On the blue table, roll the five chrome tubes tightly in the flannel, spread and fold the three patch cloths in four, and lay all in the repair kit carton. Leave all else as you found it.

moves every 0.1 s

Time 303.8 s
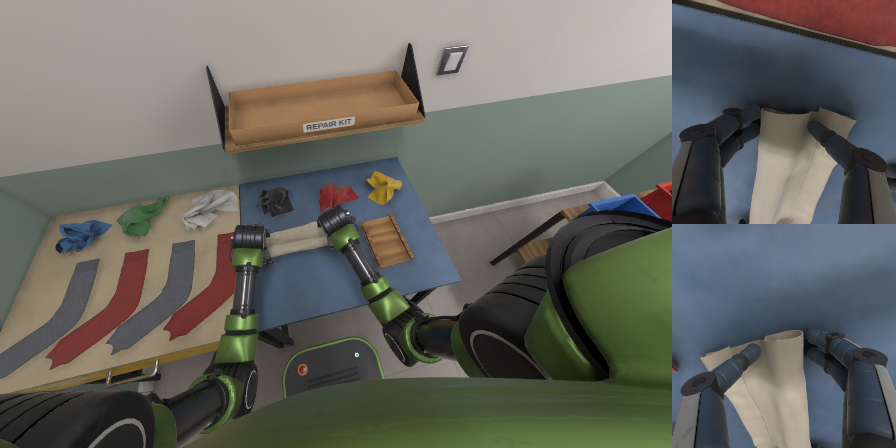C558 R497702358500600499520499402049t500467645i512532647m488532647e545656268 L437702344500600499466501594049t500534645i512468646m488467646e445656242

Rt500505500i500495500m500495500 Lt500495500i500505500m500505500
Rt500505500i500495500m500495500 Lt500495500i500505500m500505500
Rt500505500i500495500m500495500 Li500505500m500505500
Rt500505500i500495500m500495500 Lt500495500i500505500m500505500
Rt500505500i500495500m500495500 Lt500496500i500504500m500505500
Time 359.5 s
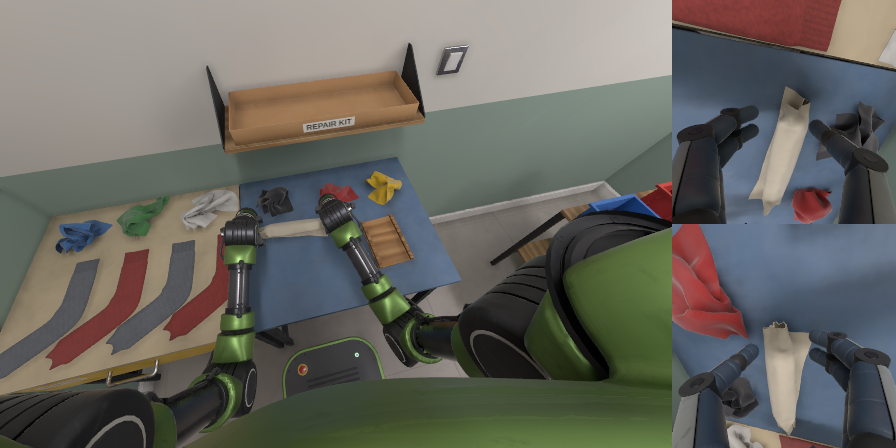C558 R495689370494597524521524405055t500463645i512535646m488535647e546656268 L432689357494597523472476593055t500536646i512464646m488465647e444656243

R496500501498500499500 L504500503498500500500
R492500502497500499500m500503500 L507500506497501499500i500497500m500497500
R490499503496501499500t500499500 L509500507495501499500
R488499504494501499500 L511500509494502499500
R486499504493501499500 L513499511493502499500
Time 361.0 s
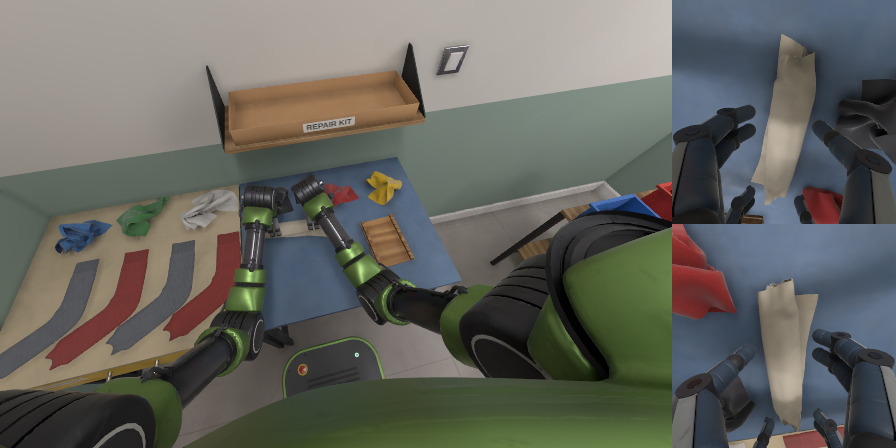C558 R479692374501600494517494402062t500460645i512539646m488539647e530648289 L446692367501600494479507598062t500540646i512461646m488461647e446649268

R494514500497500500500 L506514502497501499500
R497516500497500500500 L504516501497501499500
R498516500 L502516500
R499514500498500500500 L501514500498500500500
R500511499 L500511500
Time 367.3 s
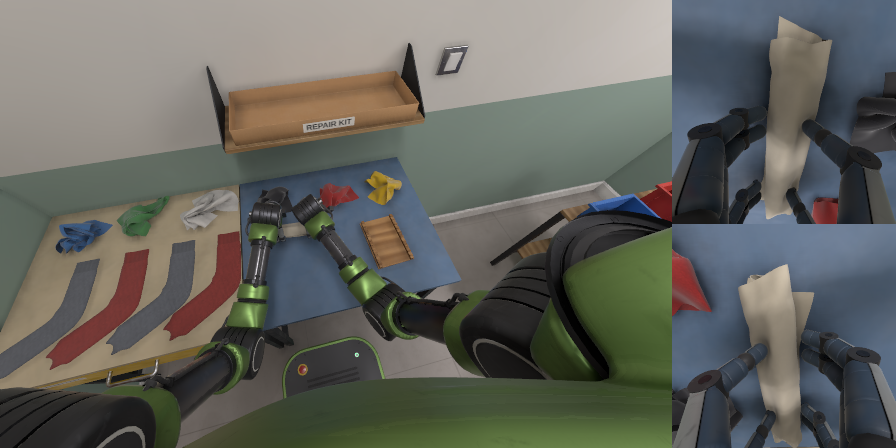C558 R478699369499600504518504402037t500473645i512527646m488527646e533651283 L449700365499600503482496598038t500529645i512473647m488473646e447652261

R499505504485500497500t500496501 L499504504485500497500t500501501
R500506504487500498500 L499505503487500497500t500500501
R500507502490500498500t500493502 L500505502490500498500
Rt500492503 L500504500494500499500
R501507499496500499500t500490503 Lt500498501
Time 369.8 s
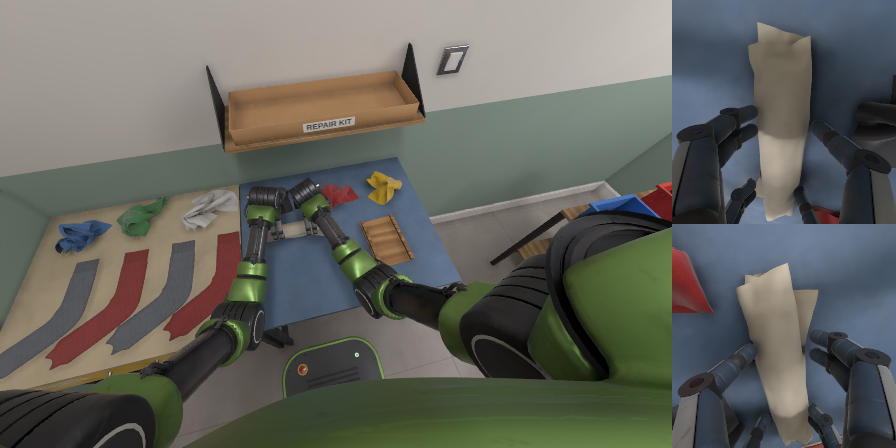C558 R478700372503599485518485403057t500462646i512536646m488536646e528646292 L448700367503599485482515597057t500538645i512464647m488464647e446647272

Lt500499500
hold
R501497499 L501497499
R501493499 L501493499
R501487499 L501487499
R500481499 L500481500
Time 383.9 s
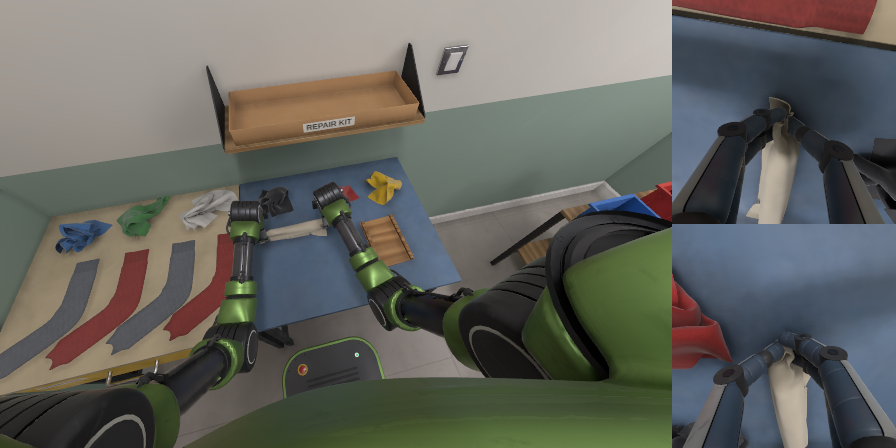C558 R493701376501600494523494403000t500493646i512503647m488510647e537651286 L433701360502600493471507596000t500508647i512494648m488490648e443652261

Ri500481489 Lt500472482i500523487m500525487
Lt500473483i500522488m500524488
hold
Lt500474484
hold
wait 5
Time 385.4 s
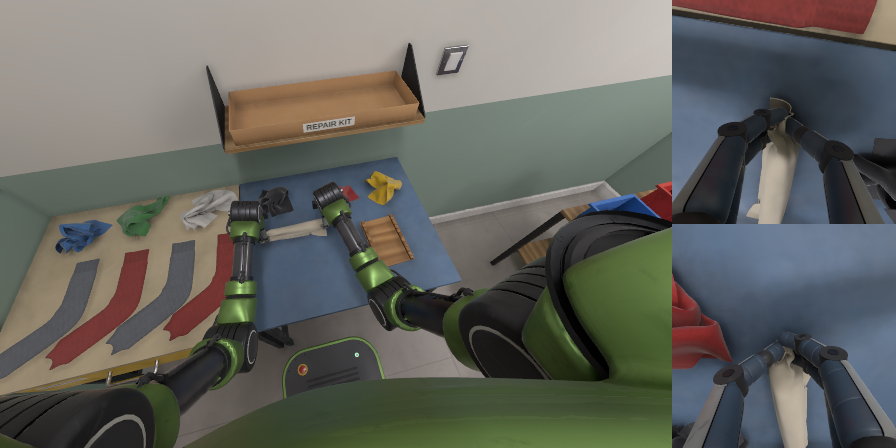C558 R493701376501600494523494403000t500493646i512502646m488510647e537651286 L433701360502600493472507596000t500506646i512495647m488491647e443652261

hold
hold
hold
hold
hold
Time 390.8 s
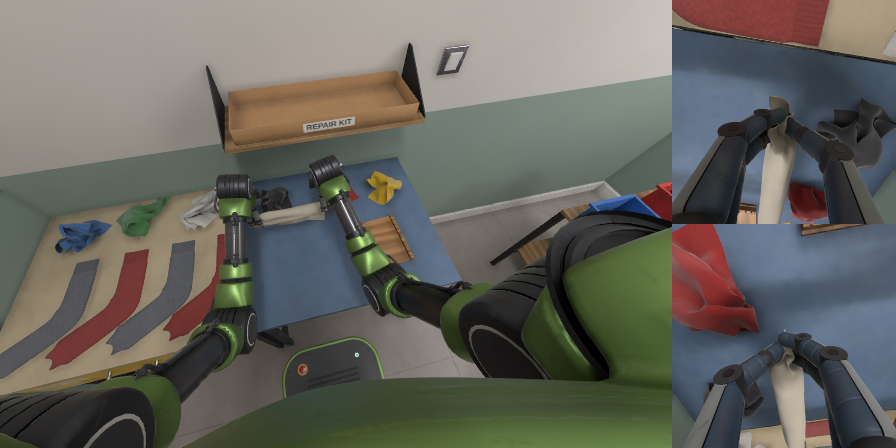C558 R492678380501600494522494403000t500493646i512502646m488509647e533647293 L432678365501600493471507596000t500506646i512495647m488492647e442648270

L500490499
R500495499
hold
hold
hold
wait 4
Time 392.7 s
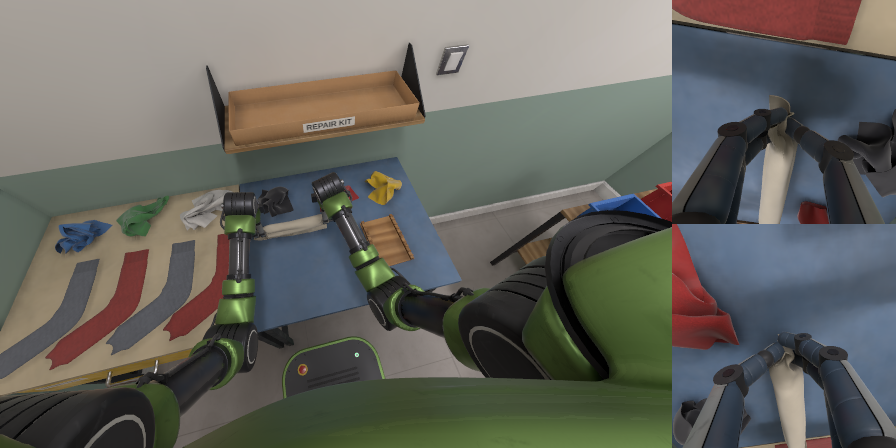C558 R493690373502600493522493403000t500493646i512502646m488509647e537651286 L434690358501600493471507596000t500506646i512495647m488492647e443652261

R505516479 L505517479
R505516478 L505516478
R506515478 L506515477
R506514477 L506513477
R506512477 L506511478
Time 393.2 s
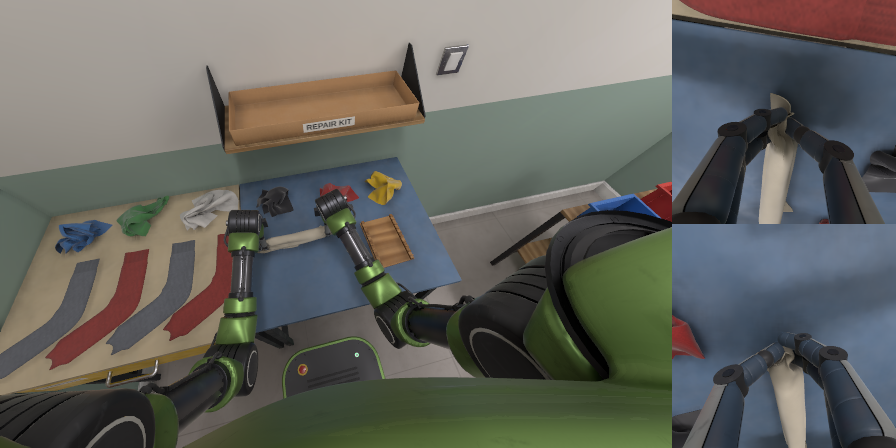C558 R496697364502600494522493403000t500493646i512502646m488509647e541654277 L436697348501600493471507596000t500506646i512495647m488492647e444655251

R505510478 L505509479
R504506482 L504507482
R503504486 L503504486
R502502492
L501501496
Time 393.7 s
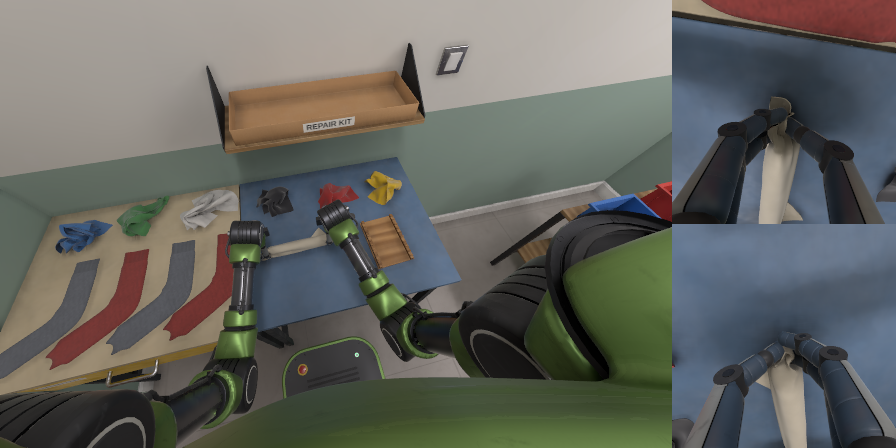C558 R497700358501600494522494403000t500493646i512502646m488509647e544655271 L437700343501600493471507596000t500506646i512495647m488492647e445656244

hold
hold
hold
Rt500525485i500482490m500479490 Lt500475485i500521489m500522489
R501500499t500515490i500492494m500488493 Lt500485491i500511493m500513493
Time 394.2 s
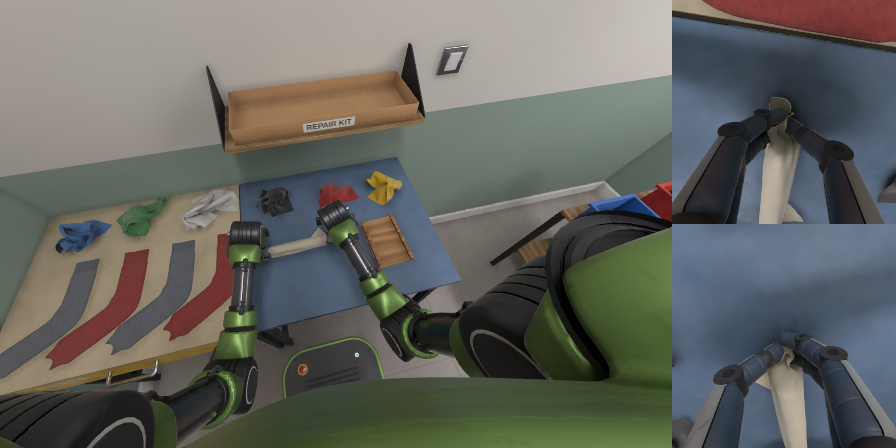C558 R497700358501600494522493403000t500493646i512502646m488510647e544655271 L438700342501600493471507596000t500506646i512495647m488492647e445656244

Rt500494498i500511499m500505498 Lt500506498i500492498m500494498
Rt500482500i500517500m500517500 Lt500517499i500483499m500482499
Rt500478501i500525501m500519500 Lt500524501i500476501m500479500
R500499499t500479501i500521501m500517501 Lt500521501i500481501
Rt500490500i500512500m500507500 Lt500511500i500490500m500492500
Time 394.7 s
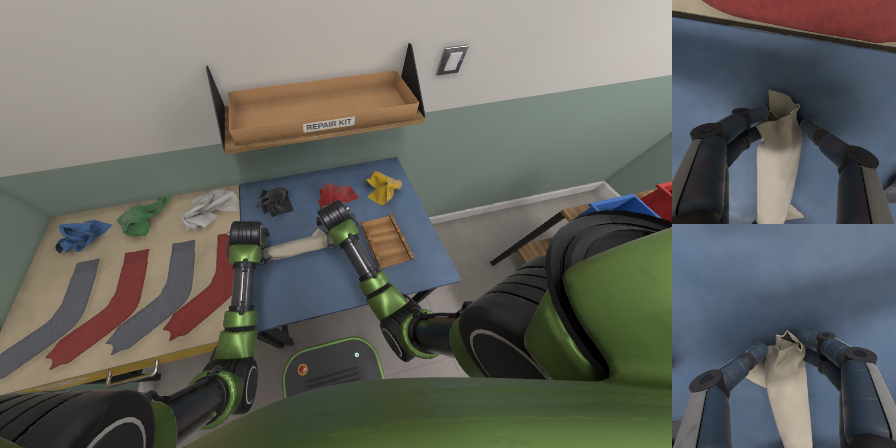C558 R497700358501600494522493403035t500473645i512524646m488526646e544655271 L437700342501600493471507596035t500527645i512475647m488474647e445656244

Rt500497500i500504500 Lt500503500i500497500m500498500
hold
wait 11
R500497500 L499497499
R500494501 L499494499
R500489503 L497489500
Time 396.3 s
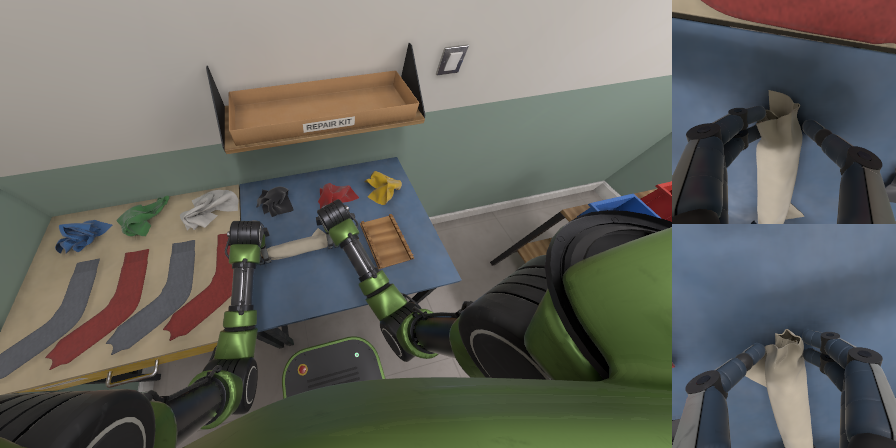C558 R497700358501600493522493403041t500470645i512528646m488529647e544655271 L437700342501600493471507596041t500530645i512472647m488472647e445656244

R500485505 L496486500
R500482506 L495483500
R500482506 L495481501
R500482506 L495481501
R500483505 L495482500
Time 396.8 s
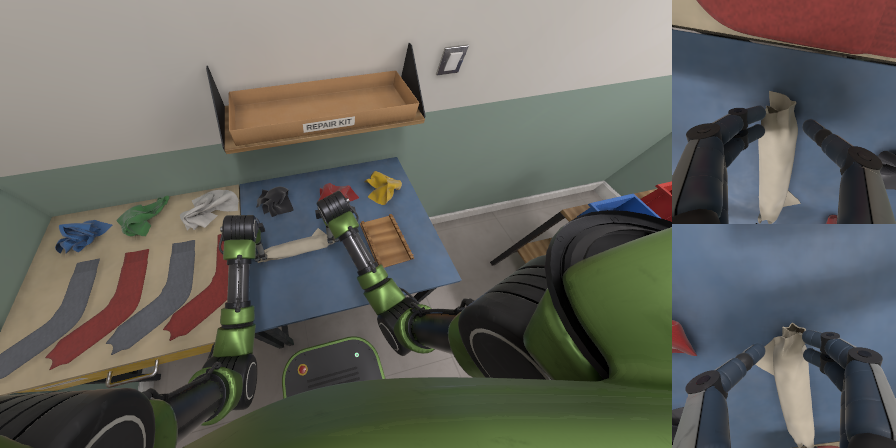C558 R497693360501600494522493403041t500470645i512528646m488529647e542655274 L435693343501600493471507596041t500530645i512472647m488472647e444656246

R500485505 L496486500
R500489503 L497489500
hold
hold
hold
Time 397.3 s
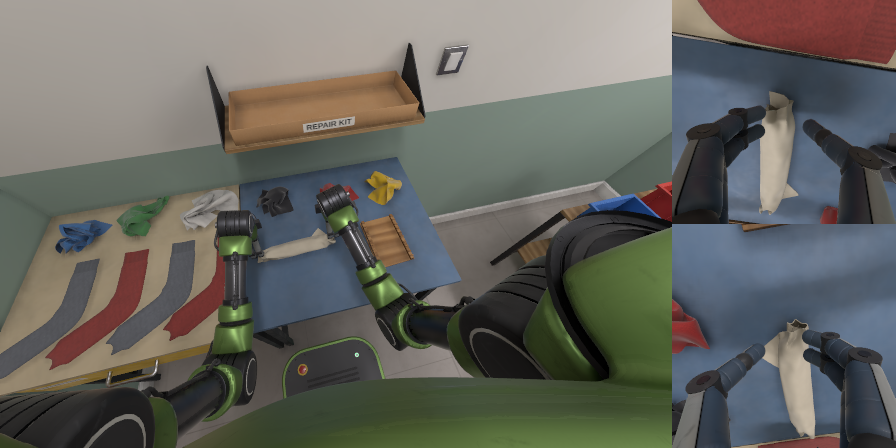C558 R497688362501600494522493403041t500470645i512528646m488529647e541654276 L434688343501600493471507596041t500530645i512472647m488472647e444655247

hold
R499499500500503500500t500505500i500496500m500495500 Lt500495500i500505500m500505500
R498500500500506500500 L500500499
R496501501501511500500i500496500m500495500 L500501500i500505500m500505500
R495502501501515500500t500504500i500496500m500495500 L499502500501500500500t500495500i500505500m500505500
R494502501501519500500t500502500i500499500m500498500 L499502500i500505500m500505500
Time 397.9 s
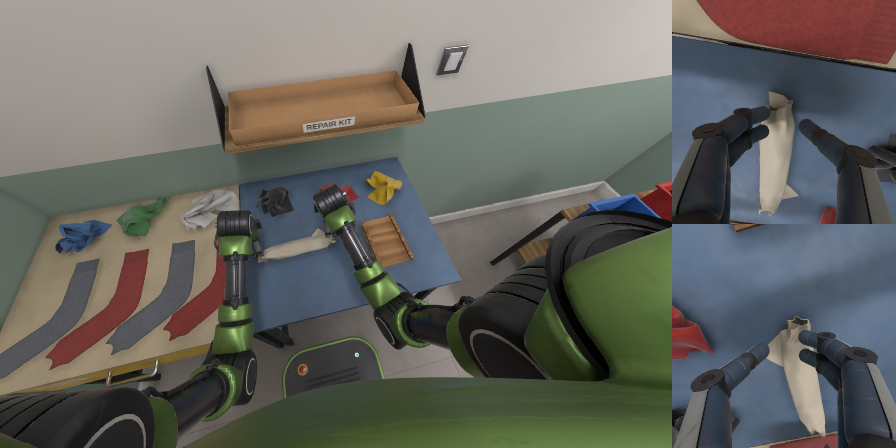C558 R496689363501600494514494401032t500475645i512524646m488524646e540654277 L434689343501600493471507596031t500525645i512477647m488476647e444655247

R493502501501520499500t500507498i500495499m500495499 L499503499t500499500i500501500m500501500
R493503502501521499500t500502500i500499500m500499500 L499503499501499500500t500496499i500504499m500504499
R493502502501521499500t500507498i500495499m500494499 L499503500t500498500i500501500m500502500
R493502502501522500500t500500501i500500501m500499500 L499502500502500500500t500495499i500504499m500504499
R493502502501522499500t500498501m500501501 L499502500502500501500t500491497i500507498m500507498
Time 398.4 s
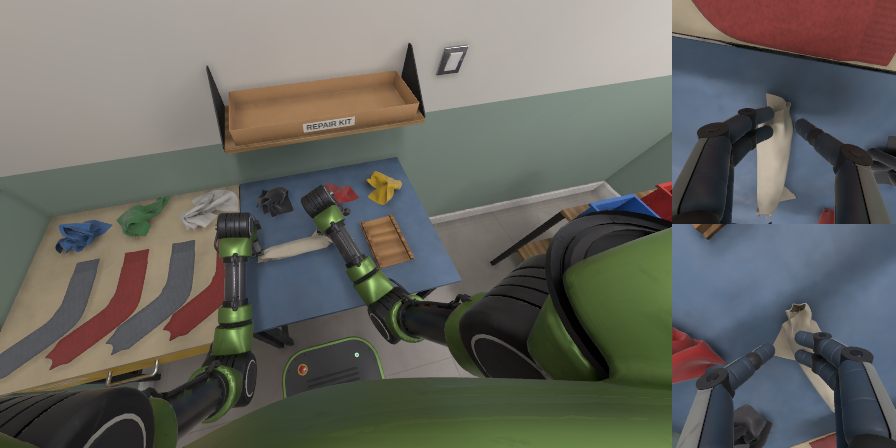C558 R493690364500600495483495402021t500481644i512520646m488519646e537653280 L433690344502600494471506595022t500520645i512481646m488481646e444655246

R493503502501522499500m500503501 L499503500t500500501i500499500m500499500
R493502502502521499500 L499503500i500498501m500498501
R493503501502521499500 L499503500501500500500t500505502
R493502502501521500500 L499502500
R493503502501522500500 L499502500501500500500
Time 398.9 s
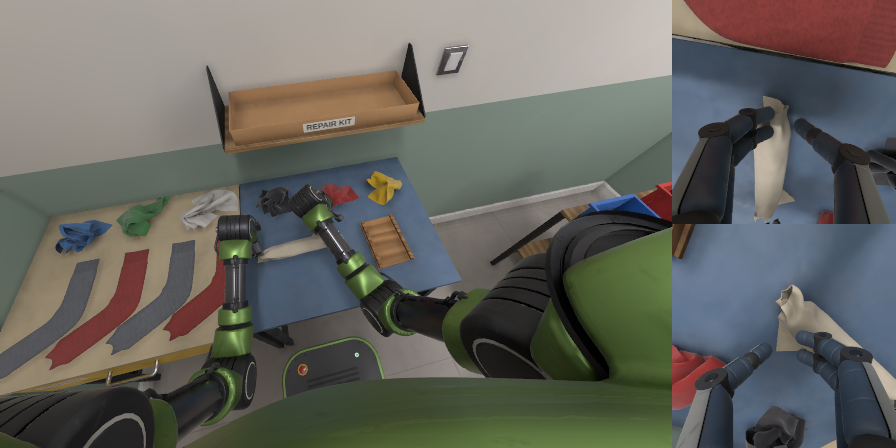C558 R489691365500600497452497412026t500478645i512521647m488521647e532651283 L433692344501600496471504596020t500519646i512482646m488482646e444656245

R493502502501522500500 L499502500501499500500
R493503501501522499500 L500503500
R493502502501521499500 L500503500502499501500
R493502502501521499500 L499502500
R493502502501521500500 L499502500
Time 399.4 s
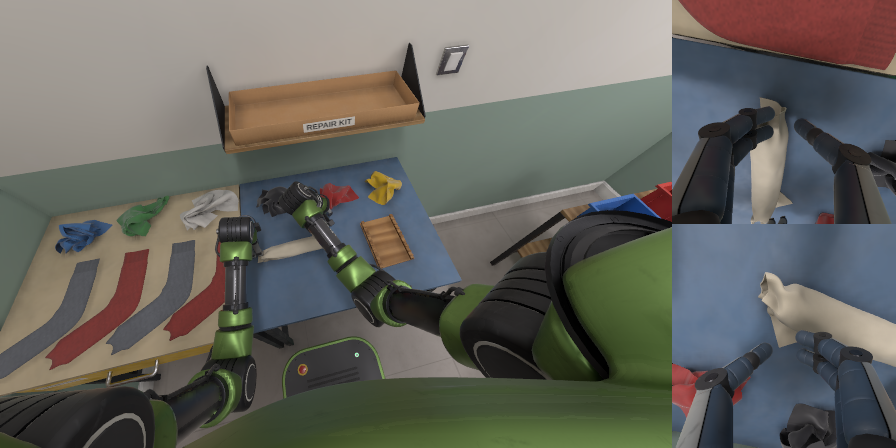C558 R486693366499600499424499435026t500478645i512521647m488521647e527647288 L432693344500600498470502595021t500520646i512481647m488481646e444656244

R493502501501521500500 L499502500501500500500
R494502502501519500500 L500502500
R495502501500515499500 L500502500501500500500
R497501501500511499500
R498500500500507500500
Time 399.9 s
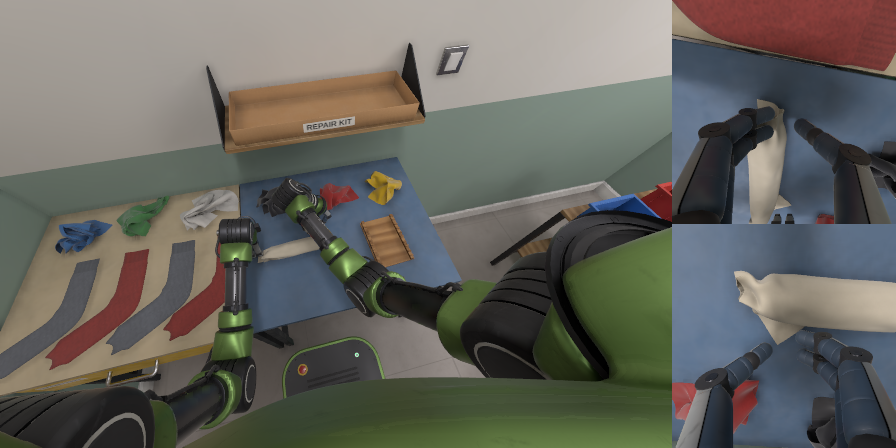C558 R483694367500600500409500458026t500478645i512521647m488521647e522644293 L432694345500600499470501595021t500520646i512481647m488481646e444656244

hold
hold
hold
R502500499501502500500i500499500m500499500 L501500499499500500500
R502501499501505500500t500504499i500496499m500496499 L502501499498500499500
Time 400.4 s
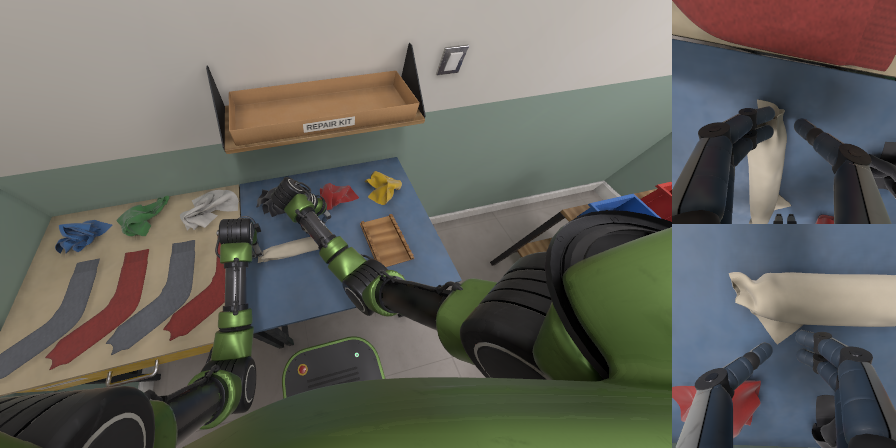C558 R483694367500600501408500462025t500478645i512521647m488521647e522644294 L432694345500600499470501595021t500520646i512481647m488481646e444656244

R503503499501510501500t500502500i500497500m500497500 L504502499496500499500
R503504499502514501500t500506499i500495499m500495499 L506502498495500498500
R504505499502517501500t500499500i500501500m500501500 L506503498494500498500
R503505499502518501500t500500501i500500501m500501500 L506504498493500498500
R503506499502517501500i500501501m500501501 L504506499493500498500
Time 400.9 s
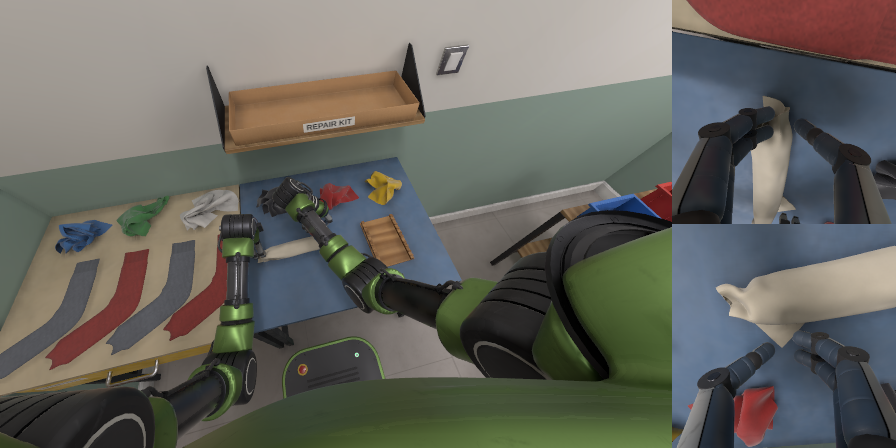C558 R484696367499600503401499483020t500481645i512518647m488518646e522643295 L434696344503599490470510595021t500520646i512481647m488481646e444655247

R502508499502514501500 L503508499494500498500
R501510499502509501500 L501510500496500499500
R500512499 L501511499
R500510499 L501510499
R500508499 L501508499
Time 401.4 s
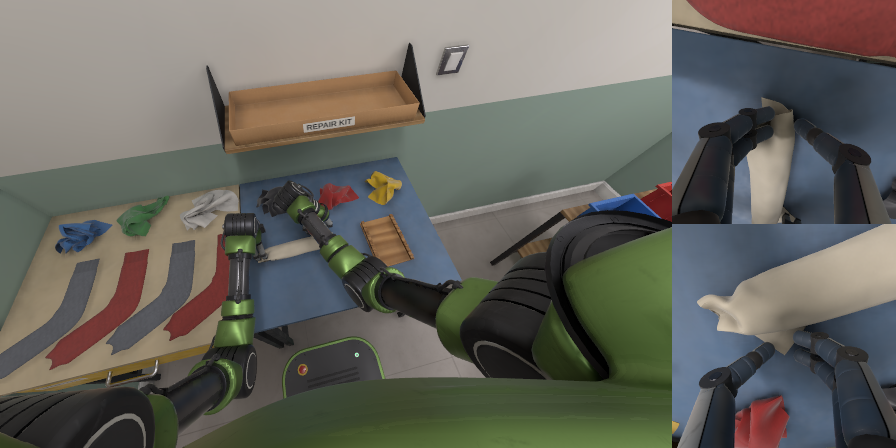C558 R484701367499600506400499494020t500481646i512518647m488518647e522643295 L434701344504599485470515594021t500520646i512481647m488481646e444655250

R501504499500500500500
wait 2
Rt500499499i500500499
hold
Rt500505500i500495500m500495500 Lt500496500i500504500m500504500
R500500500t500504500m500494499 L501500498t500495500i500505500m500505500
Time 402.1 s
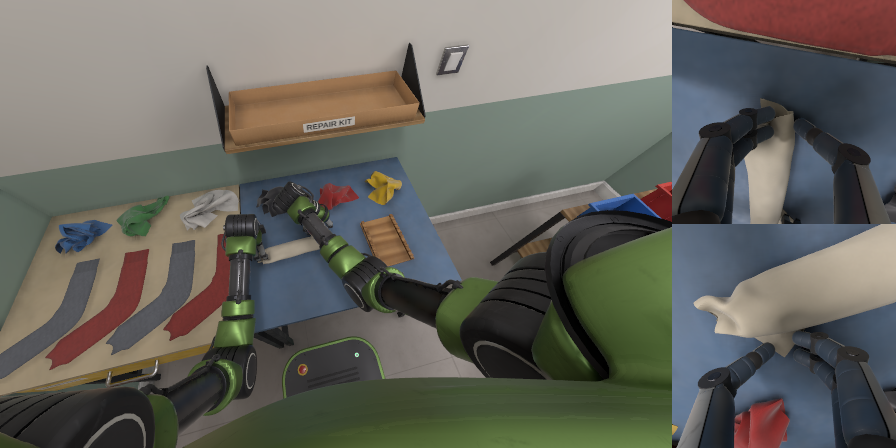C558 R484702367499600505400499494019t500481645i512518646m488517647e522643295 L434702344504599486470515594020t500519645i512482647m488482647e444655250

R500501499t500504500m500494499 L501500497t500495500i500505500
Rt500505500i500495500m500494500 L501500496t500495500i500505500m500505500
R501501499i500495500m500495500 L501499496t500495500i500505500m500505500
Rt500505500i500495500m500495500 L502499496t500495500i500505500m500505500
Rt500505500i500495500m500494500 L502499497t500495500i500505500m500505500
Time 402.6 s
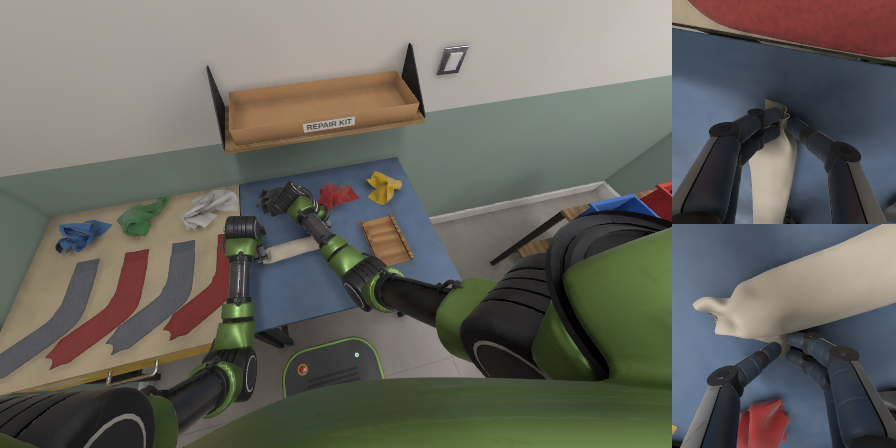C558 R484702367498600506400499494004t500489645i512511647m488509647e522643296 L435702343504599486470515594005t500512646i512489647m488489647e444655249

Rt500505500i500495500m500495500 L502499497t500495500i500505500m500505500
Rt500505500i500495500m500495500 L501499497t500495500i500505500m500505500
Rt500505500i500495500m500494500 L501499497t500494500i500506500m500506500
Rt500505500i500495500 Lt500493499i500506499m500507499
Rt500505500i500494500 Lt500498499i500507499m500508499
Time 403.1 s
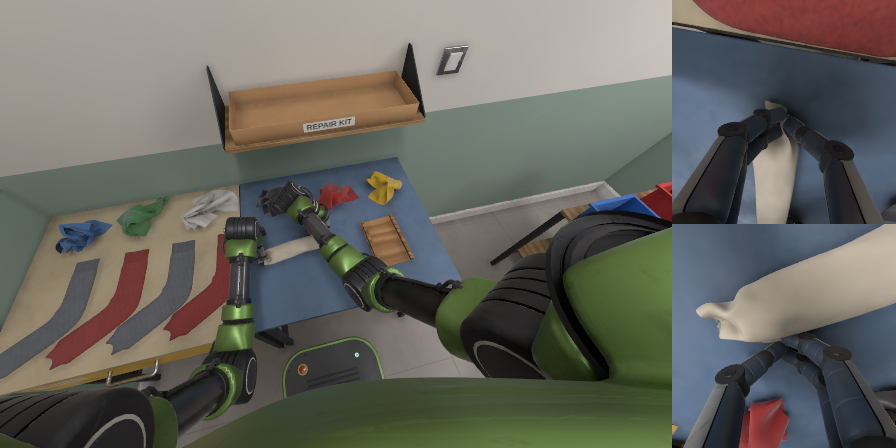C558 R484702367498600506400499494000t500494646i512506647m488504648e522643296 L435701342504599486470515594000t500508647i512494648m488492648e444655248

Rt500503499i500498499m500496498 Lt500492496i500506497m500507497
Rt500509496i500493497m500491496 Lt500485493i500510495m500512494
Rt500515492i500488494m500486493 Lt500479490i500514493m500515492
Rt500519490i500485493m500484492 Lt500479489i500514493m500516492
Lt500480490
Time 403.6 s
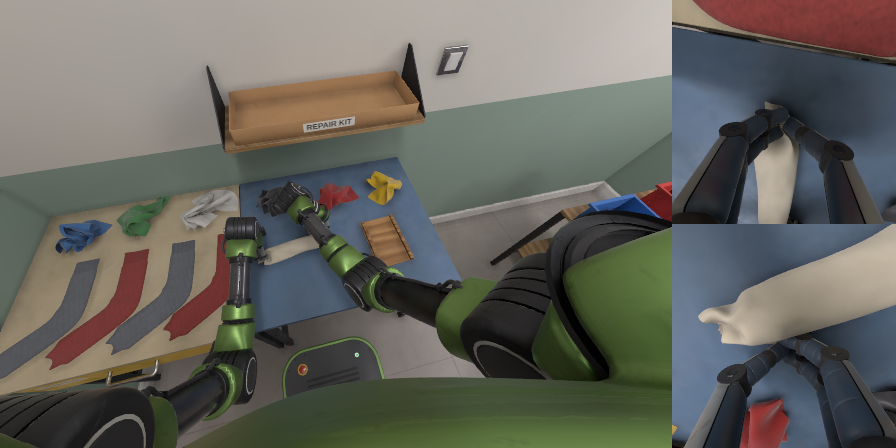C558 R484702367499600505400499494000t500497645i512503646m488503648e522643296 L435701342504599486470515594000t500507646i512496647m488493648e444655248

hold
hold
hold
R501499500 L500498500
R502496500 L500496501
R503493501 L499492502
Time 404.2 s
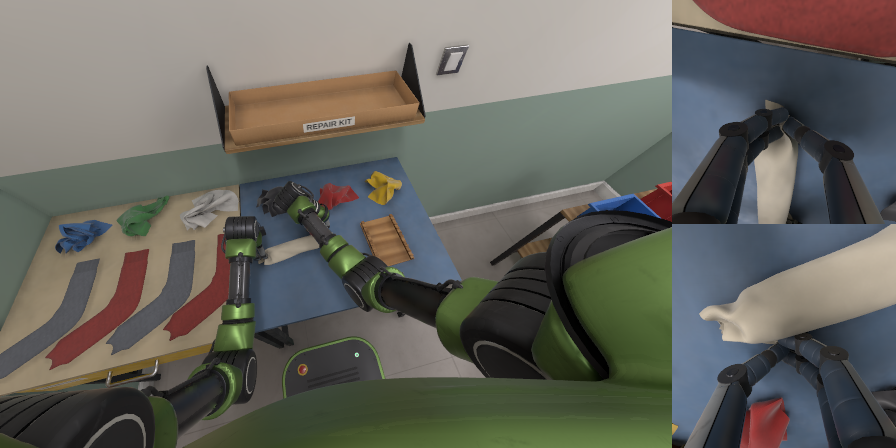C558 R485702367499600505400499494000t500497645i512502646m488503648e522643295 L435701342504599486470515594000t500507646i512496647m488493648e444655248

R503489502 L499489502
R504488502 L499487502
R504487502 L499487502
R503489501 L499489502
R503492501 L499492502
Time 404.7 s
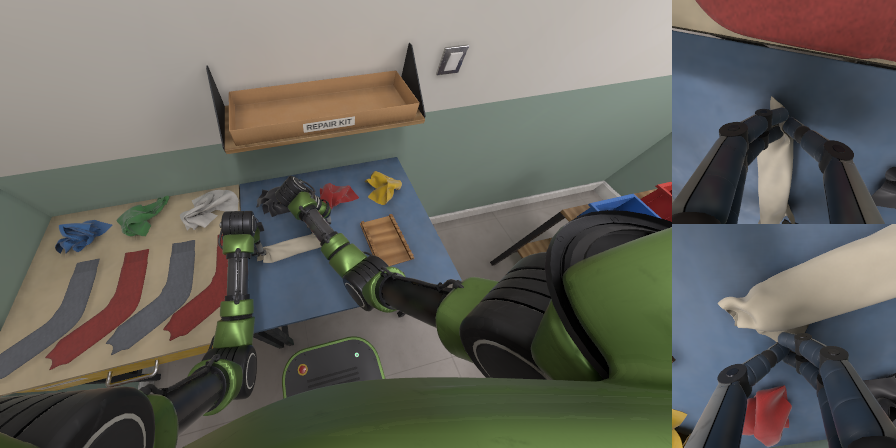C558 R486697368499600505400499494000t500497645i512502646m488503648e522643296 L434696343504599486470515594000t500507646i512496647m488493648e444655250

hold
R501497500 L500497500
hold
hold
hold
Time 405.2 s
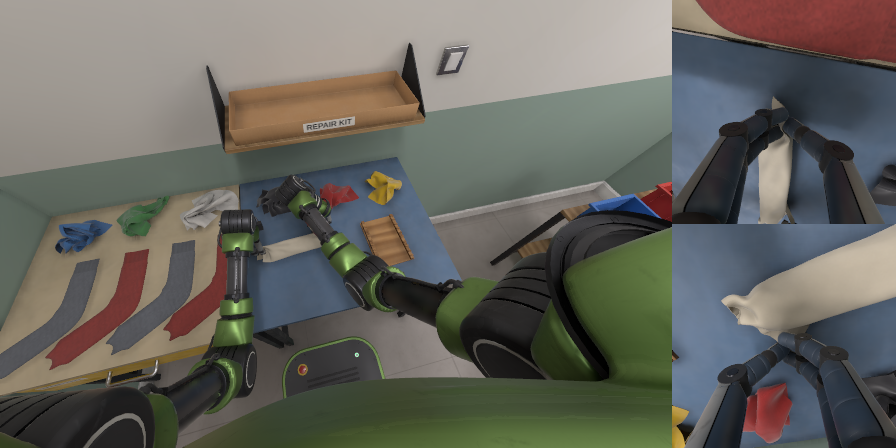C558 R486696368499600505400499494000t500497645i512502646m488503648e522643296 L434695343504599486470515594000t500507646i512496647m488493648e444655250

hold
R502497500500498500500
R503495500501494500500 L500498499
R505491499501490499500 L500497498
R507488499502486499500 L500495497
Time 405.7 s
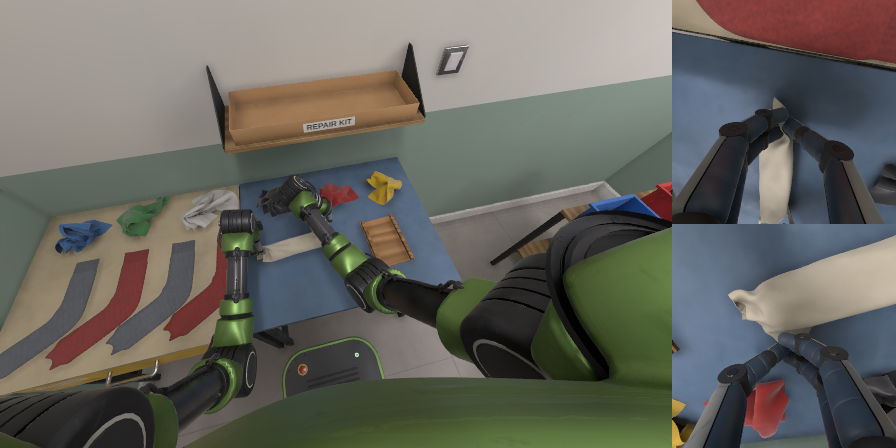C558 R487694369499600506401499486000t500497645i512502646m488503648e523643295 L434695343504599486470515594000t500507646i512496647m488493648e444655250

R508486498502484499500 L500495496
R508485498502482499500 L500494495
R507485497502481499500 L500495495
R506485496502480499500 L501495494
R507485492502481499500 L501495494
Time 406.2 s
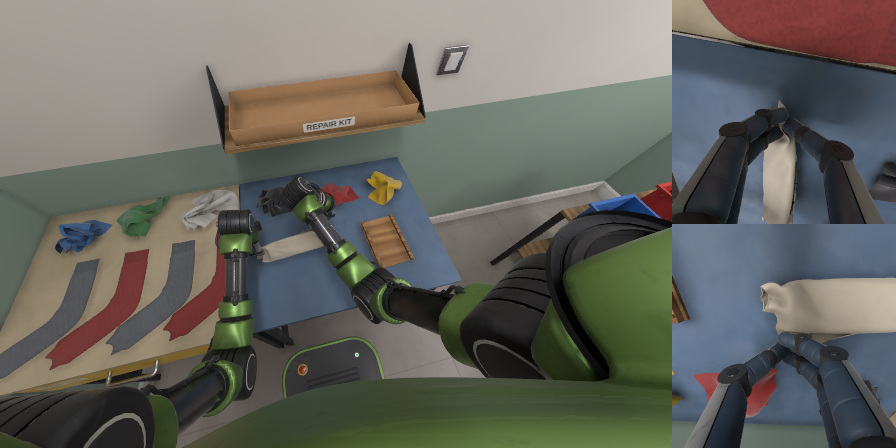C558 R490688368498600508409501459000t500498645i512502646m488503648e527647289 L434693341504599486470515594000t500507646i512496647m488493648e444655249

R507484489501481498500 L501495493
R507485486501482498500 L501495493
R507486484501483498500 L502495493
R507489482500483499500 L502496493
R506491481500482499500 L502496492
